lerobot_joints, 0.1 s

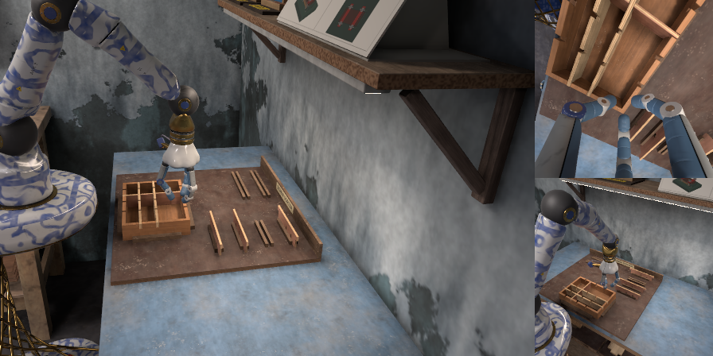R joints 32 23 24 114 -13 49 -1, 448 -82 111, -5 0 -100, 100 1 -5, 26, tips 0 -21 147, 18 10 147, -18 11 146. Torso joints 567. Base. Camera 359 -1172 666, 26 87 -42, 96 -26 6
{"j1.pos": 32.0, "j2.pos": 23.1, "j3.pos": 24.3, "j4.pos": 114.0, "j5.pos": -12.9, "j6.pos": 48.6, "j7.pos": -0.6, "grip.pos": 18, "thumb_x.pos": 0.0, "thumb_y.pos": -20.9, "thumb_z.pos": 146.9, "index_x.pos": 18.0, "index_y.pos": 10.4, "index_z.pos": 146.7, "middle_x.pos": -18.2, "middle_y.pos": 10.7, "middle_z.pos": 146.4, "t1.pos": 566.6, "forward.pos": 0.0, "left.pos": 0.0, "turn_left.pos": 0.0}

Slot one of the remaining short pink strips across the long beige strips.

{"j1.pos": 33.6, "j2.pos": 29.2, "j3.pos": 22.4, "j4.pos": 104.2, "j5.pos": -14.2, "j6.pos": 51.7, "j7.pos": -4.7, "grip.pos": 18, "thumb_x.pos": 0.0, "thumb_y.pos": -20.8, "thumb_z.pos": 147.0, "index_x.pos": 18.6, "index_y.pos": 11.3, "index_z.pos": 147.3, "middle_x.pos": -17.8, "middle_y.pos": 10.3, "middle_z.pos": 146.3, "t1.pos": 566.6, "forward.pos": -0.2, "left.pos": 0.0, "turn_left.pos": 0.0}
